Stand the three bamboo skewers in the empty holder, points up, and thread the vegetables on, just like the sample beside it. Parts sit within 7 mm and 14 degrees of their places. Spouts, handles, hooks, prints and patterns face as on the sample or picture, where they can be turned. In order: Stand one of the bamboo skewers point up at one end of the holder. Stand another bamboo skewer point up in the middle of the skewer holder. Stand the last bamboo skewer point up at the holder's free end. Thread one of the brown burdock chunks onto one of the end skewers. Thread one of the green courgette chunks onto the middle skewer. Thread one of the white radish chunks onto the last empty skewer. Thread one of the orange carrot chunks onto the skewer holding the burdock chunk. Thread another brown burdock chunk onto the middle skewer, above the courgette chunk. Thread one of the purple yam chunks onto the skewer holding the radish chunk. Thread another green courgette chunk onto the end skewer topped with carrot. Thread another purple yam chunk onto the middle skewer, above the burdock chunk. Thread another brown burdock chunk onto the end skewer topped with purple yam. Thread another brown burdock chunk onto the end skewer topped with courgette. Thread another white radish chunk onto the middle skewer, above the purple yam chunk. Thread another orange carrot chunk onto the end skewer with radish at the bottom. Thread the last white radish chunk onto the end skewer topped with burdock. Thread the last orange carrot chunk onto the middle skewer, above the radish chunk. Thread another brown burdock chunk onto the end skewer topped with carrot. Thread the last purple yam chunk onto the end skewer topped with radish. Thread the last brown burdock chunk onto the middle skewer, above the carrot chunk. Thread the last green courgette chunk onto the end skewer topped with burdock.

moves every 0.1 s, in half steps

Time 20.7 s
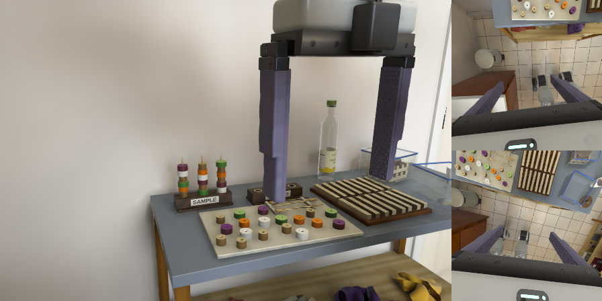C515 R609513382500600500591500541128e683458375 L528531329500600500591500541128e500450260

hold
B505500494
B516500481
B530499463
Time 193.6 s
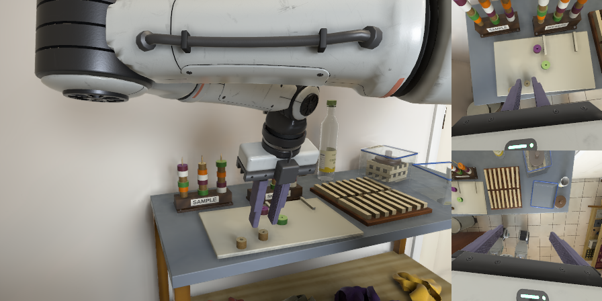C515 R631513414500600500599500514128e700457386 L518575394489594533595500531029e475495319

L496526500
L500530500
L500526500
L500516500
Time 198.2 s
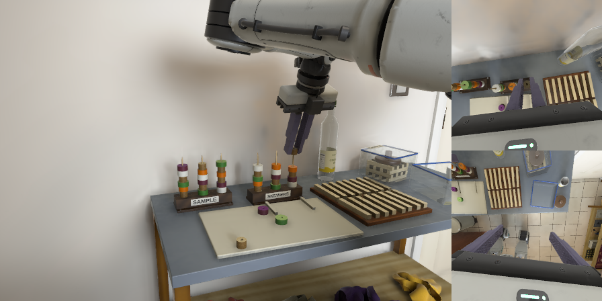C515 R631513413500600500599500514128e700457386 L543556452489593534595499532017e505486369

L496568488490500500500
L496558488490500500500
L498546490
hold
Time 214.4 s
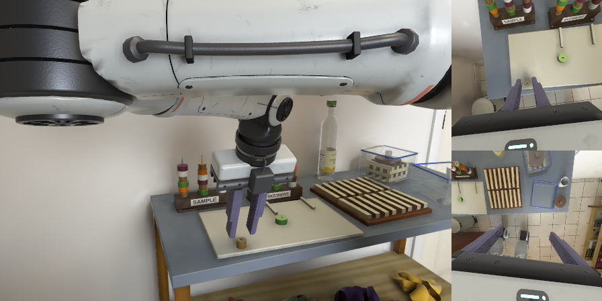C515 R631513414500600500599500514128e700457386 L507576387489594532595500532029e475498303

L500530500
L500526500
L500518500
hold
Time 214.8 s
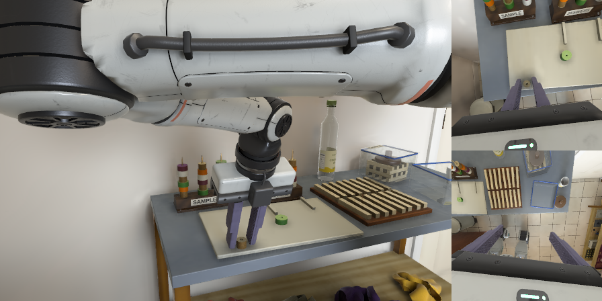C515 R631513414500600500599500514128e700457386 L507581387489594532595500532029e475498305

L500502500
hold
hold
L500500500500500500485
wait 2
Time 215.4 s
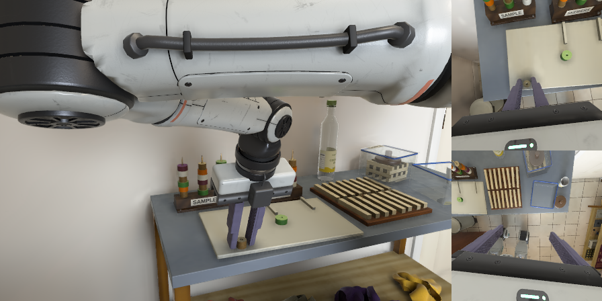C515 R631513414500600500599500514128e700457386 L507582387489594532595500532018e475498305

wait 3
L500500500500500500496
hold
hold
L500488500
L502476502
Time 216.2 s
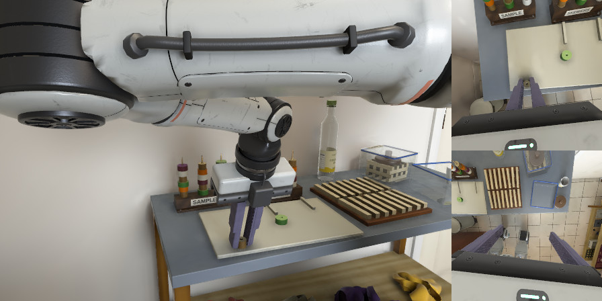C515 R631513414500600500599500514128e700457386 L507581387489594533595500532017e475498304

L504468512
L510464524
L518460548
L526456572
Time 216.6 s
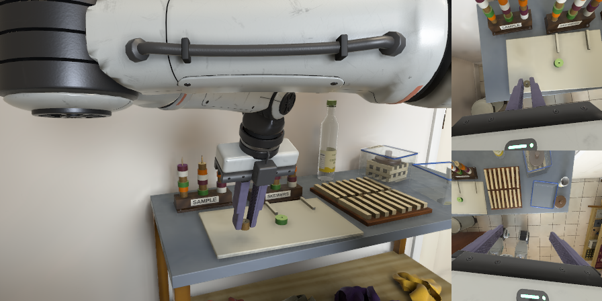C515 R631513413500600500599500514128e700457386 L510573393489594533595500532017e475497310

L532454584e508476594
L534454588e516468598
L534454588
L534454588502500500500
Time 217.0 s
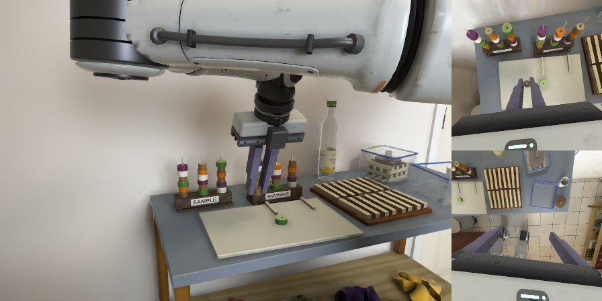C515 R631514414500600500599500514128e700457386 L517563411489594532595500532017e478491331

L534454588
L534454588
L534454588
L534456586e548470572
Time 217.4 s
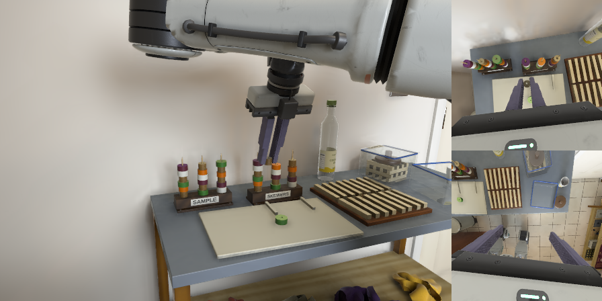C515 R631513414500600500599500514128e700457386 L525553430489594532595500532017e487486349

L532462582
L528468574
L522484554
L514494532
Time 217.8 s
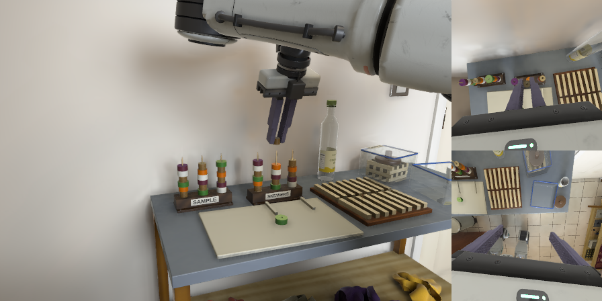C515 R631513414500600500599500514128e700457386 L531546446489594532595500532017e497483361

L504498514
hold
hold
hold
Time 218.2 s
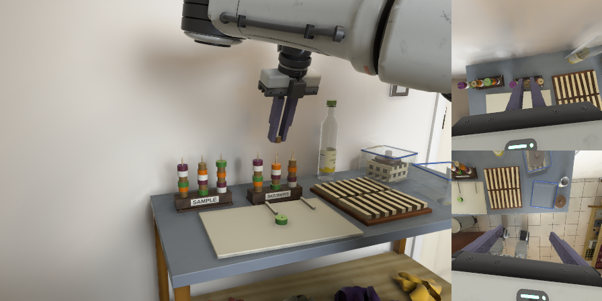C515 R631513414500600500599500514128e700457386 L532546448489594533595500532017e498483362

L500512500
L500524500
L500532500
L500534500
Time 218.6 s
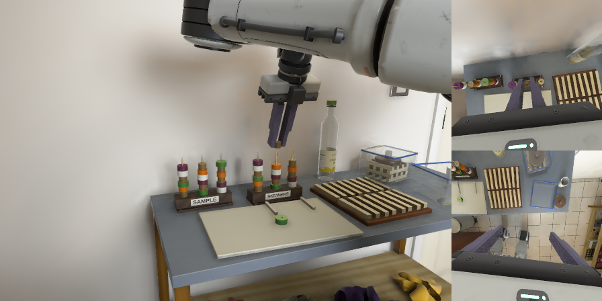C515 R631513414500600500599500514128e700457386 L532550448489594533595500532017e498485363

L498534498
L498536496498500500500
L498546492
L496552492494500500500
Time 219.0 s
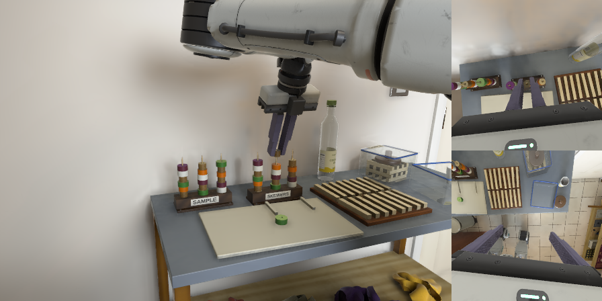C515 R631513413500600500599500514128e700457386 L532556447489594533595500532017e498487363

L496548490
L498540492494500498500e502510504
L498530492e502500502
Le500504500
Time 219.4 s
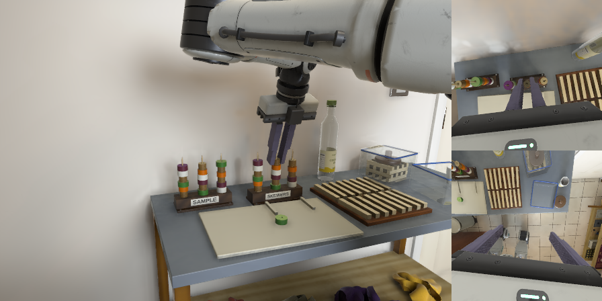C515 R631513413500600500599500514128e700457386 L532560447490594532595499532018e498488363

hold
hold
L498512498498500500500
L500502500500500500511
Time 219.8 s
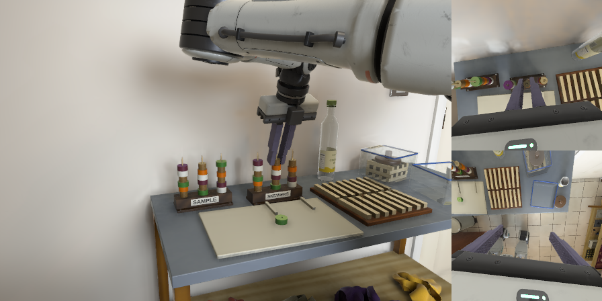C515 R631513413500600500599500514128e700457386 L532560447490594533595499532017e497489363

hold
L500502500
hold
L502498500
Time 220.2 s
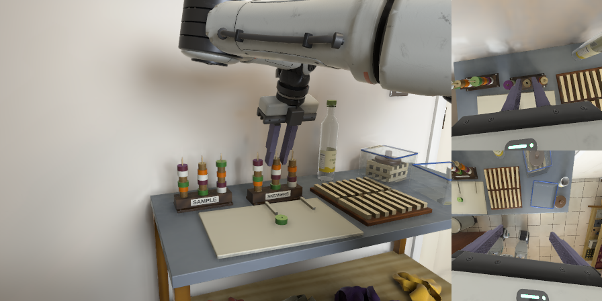C515 R631513414500600500599500514128e700457386 L532561447490594532595499532028e497489363

L504498492
L506498480
L508500464
L510504450500500500508
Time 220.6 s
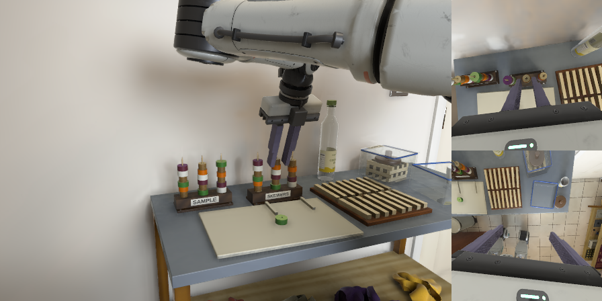C515 R631513414500600500599500514128e700457386 L533561442490594533595499532028e495488361

L504518434
L496532420e466506456
L490540416
L488540418
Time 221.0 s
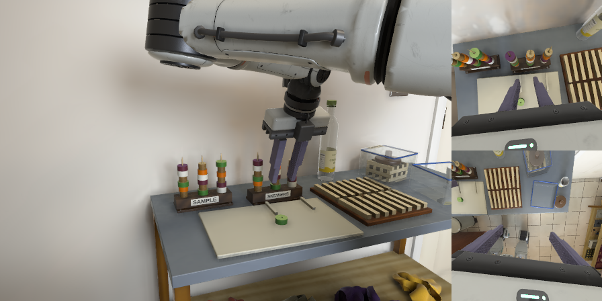C515 R631513414500600500599500514128e700457386 L532566426489594533595499532036e488490351

L488540424498500500500
L490534434
L494522454
L496514474
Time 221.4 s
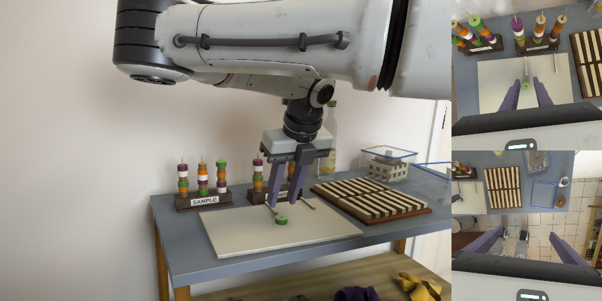C515 R631513413500600500599500514128e700457386 L530573412490594533595500532036e482494342

L498508488
hold
hold
hold
L500506500
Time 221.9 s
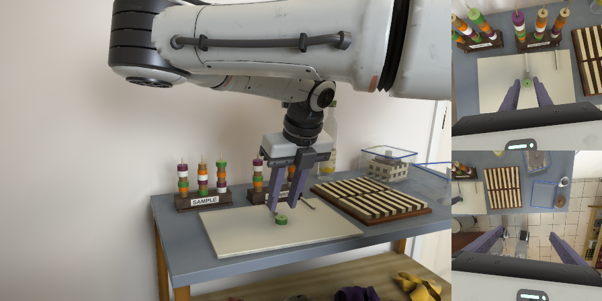C515 R631513414500600500599500514128e700457386 L530574411489594532595500532036e482494341

L498516500
L498526500
L500530500500500502500e504506510
L500526500e504502508
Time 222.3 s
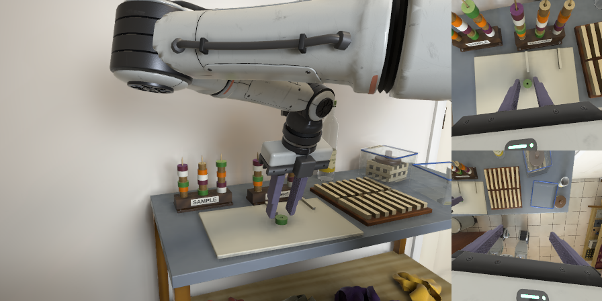C515 R631513413500600500599500514128e700457386 L530579411489594532595500532036e482495342

L500518500
hold
hold
hold
L500500500500500500484
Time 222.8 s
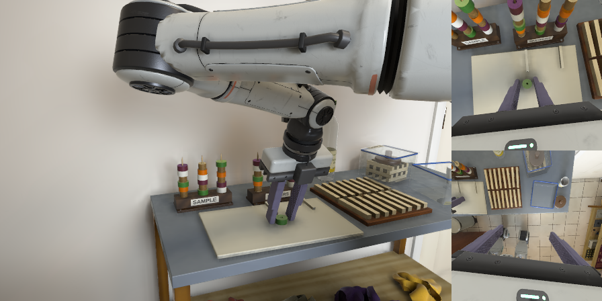C515 R631513414500600500599500514128e700457386 L530581411489594532595501532036e483496342

hold
hold
hold
hold
hold
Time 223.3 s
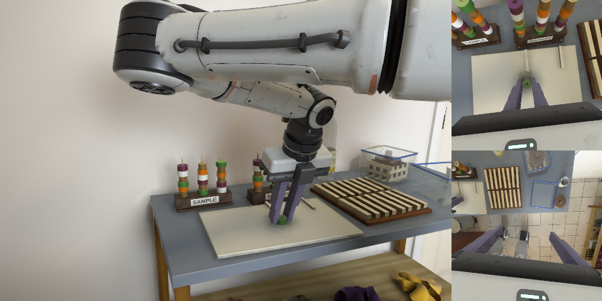C515 R631513414500600500599500514128e700457386 L530581411489594532595501532023e483496342

L500500500500500500496
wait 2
L500488500500500500505
L502474502
L504462514
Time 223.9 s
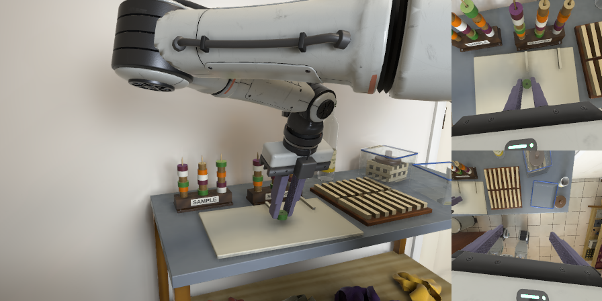C515 R631513413500600500599500514128e700457386 L530578411489594532595501532023e482495342

L508454528
L516444552
L522436570
L526432580e536468556
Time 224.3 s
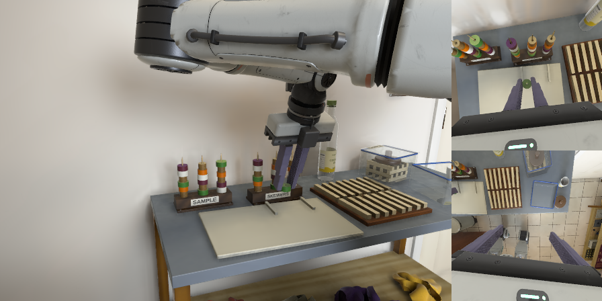C515 R631513414500600500599500514128e700457386 L534565423489594532595501532023e486491349

L526432582502500498500e540468554
L524432582e544468552
L524434584
L524440580
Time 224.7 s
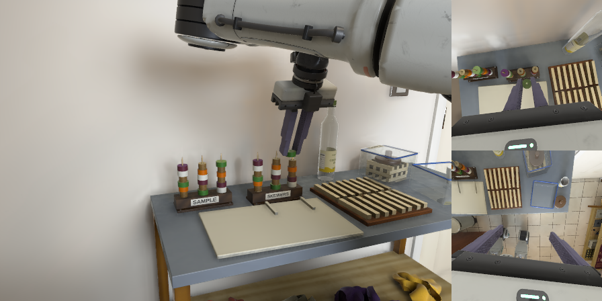C515 R631513414500600500599500514128e700457386 L539550441490594532595500532023e496484361

L524450572
L516470554
L510488536
L504498518
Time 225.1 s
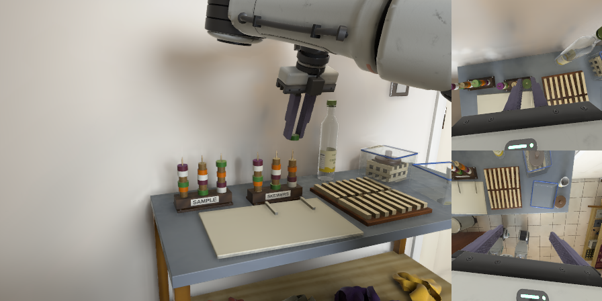C515 R631513414500600500599500514128e700457386 L543545452490594532595500532023e505482369

hold
L500500500
hold
L500502500
L498512498
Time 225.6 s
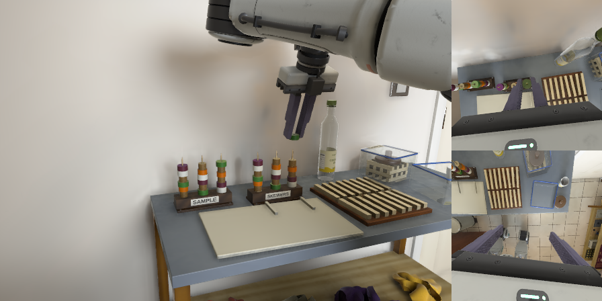C515 R631513414500600500599500514128e700457386 L543545452490594533595500532023e506482369

L498522498
L498530498
L498532498
L498534498
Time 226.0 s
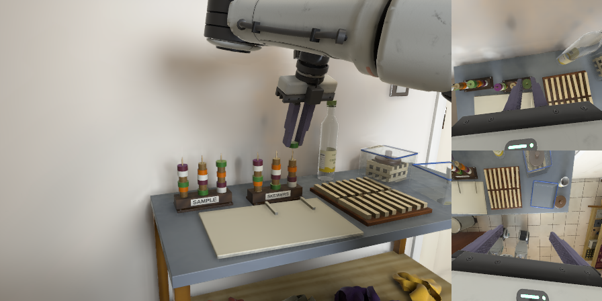C515 R631513414500600500599500514128e700457386 L543551451489594533595500532023e505485369

L500534496498500500500e500510502
L500538494e502510504
L500546492496500500500e500514502
L500546492
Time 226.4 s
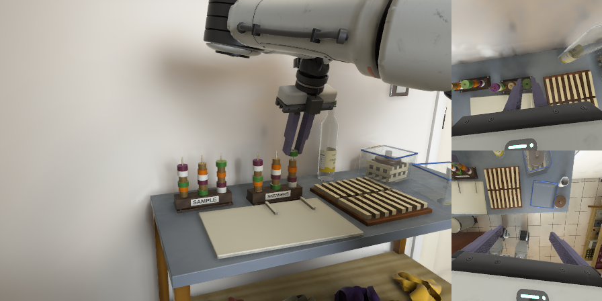C515 R631513413500600500599500514128e700457386 L543556451489594533595500532023e505486369

L500540492496500500500
L500528494
hold
L498524494
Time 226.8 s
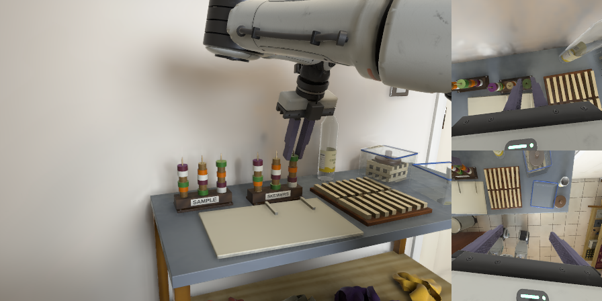C515 R631513413500600500599500514128e700457386 L543558451489594533595500532023e505488369

hold
L498524494494500500504
L498526494
L498530492
L498534492494500498500
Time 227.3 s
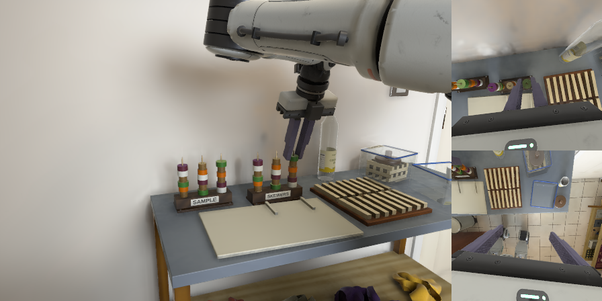C515 R631513413500600500599500514128e700457386 L543558451489594533595500532022e505488369

L496538492492500498500
L496540492
L496544490490498500500
L496548490
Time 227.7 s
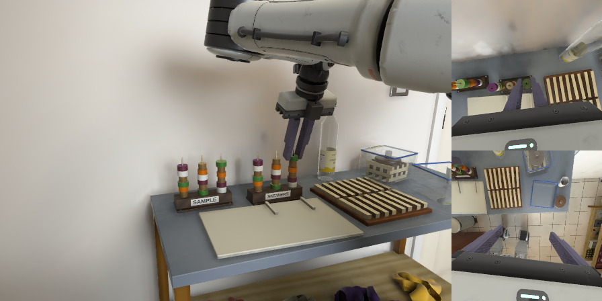C515 R631513413500600500599500514128e700457386 L543559451489594532595500532023e505488370

L496548488490500500500
L496544490
hold
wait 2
L498522494496500500500
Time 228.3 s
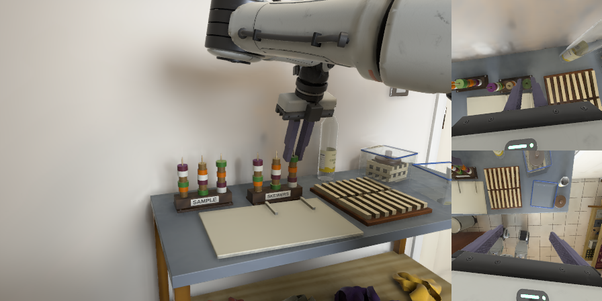C515 R631513413500600500599500514128e700457386 L543560451490594532595500532022e505488370

L500504498498500500513
L500500500498500500500
hold
L500498500500500500500
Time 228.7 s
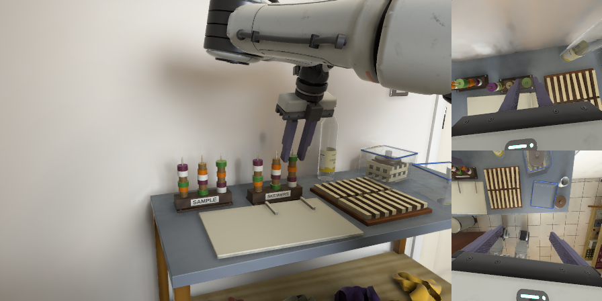C515 R631513414500600500599500514128e700457386 L543560450489594532595500532035e505488370

hold
L504498490
L508498476
L516494452e482484482
